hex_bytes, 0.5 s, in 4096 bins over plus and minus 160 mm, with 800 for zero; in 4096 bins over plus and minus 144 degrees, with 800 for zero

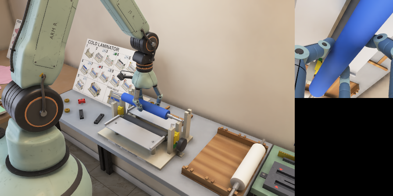R -13 489 809, -1 100 0, 63 1 78, 51, tips 0 -23 149, 32 21 146, -33 21 147. Base. Camera 644, 0 49 87, 100 0 0

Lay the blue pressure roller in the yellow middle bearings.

8067F89298017F6800BF4800800800800800800800800800800800800
